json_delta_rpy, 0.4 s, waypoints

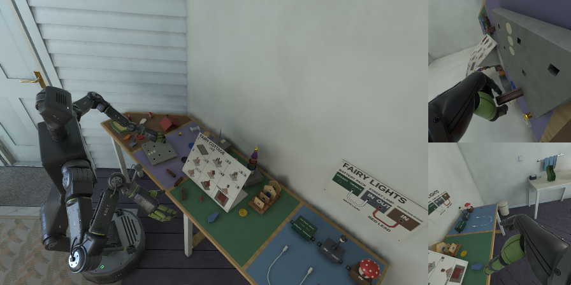R 347 -483 1198, 76 1 -64, 0 -100 -1, 96, tips 15 -12 123, 21 106 124, 4 106 125, -13 107 122, -28 104 102. L 569 216 880, 91 9 -39, -10 100 1, 15, tips 15 -26 124, 15 -68 126, 6 -44 72, -10 -40 65, -21 -39 59. Base. Camera 188 -1025 2102, 39 60 -70, 87 -49 7

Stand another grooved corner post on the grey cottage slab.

{"right": {"position": {"x": 0.1, "y": 0.1, "z": 0.2}, "rotation": {"roll": 0.0, "pitch": -0.1, "yaw": 0.0}}, "left": {"position": {"x": 0.2, "y": 0.4, "z": 11.9}, "grip": 0.17, "thumb": {"thumb_x": 0.0, "thumb_y": 1.2, "thumb_z": 0.0}, "index": {"index_x": -0.1, "index_y": -0.4, "index_z": 0.0}, "middle": {"middle_x": -0.2, "middle_y": 0.1, "middle_z": 2.4}, "ring": {"ring_x": -0.1, "ring_y": 0.1, "ring_z": 0.7}, "little": {"little_x": 0.0, "little_y": 0.0, "little_z": 0.9}}, "base": {"forward": -0.1, "left": 0.1, "turn_left": 0.0}}
